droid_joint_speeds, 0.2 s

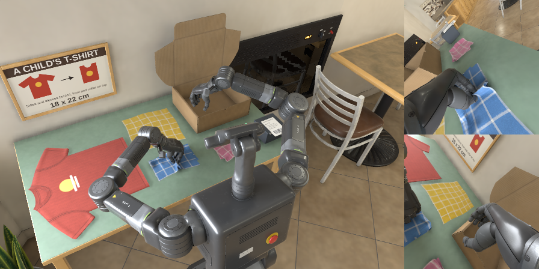R joints 110 43 -83 90 84 -71 24, 599 -172 202, 0 0 -100, 91 41 0, 39, tips 15 20 124, 21 74 125, 4 74 125, -13 74 122, -28 76 109. L joints 83 26 -76 86 99 -67 -42, 501 2 16, 0 0 -100, 10 99 0, 0, tips 15 -38 125, 21 -52 126, 4 -53 125, -12 -47 122, -28 -49 109. Torso joints 192. Base. Camera -365 417 1157, 60 -38 -71, -50 -87 4

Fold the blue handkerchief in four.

[0.00, 0.01, 0.00, 0.01, 0.00, 0.00, 0.01, 0.59, 0.000, 0.000, 0.000, 0.000, 0.000, 0.000, 0.000, 0.000, 0.000, 0.000, 0.000, 0.000, 0.000, 0.000, 0.000, 0.09, 0.01, 0.05, 0.08, 0.03, -0.08, 0.14, 1.00, 0.000, 0.000, 0.000, 0.000, 0.000, 0.000, 0.000, 0.000, 0.000, 0.000, 0.000, 0.000, 0.000, 0.000, 0.000, 0.000, 0.000, 0.000, 0.00]
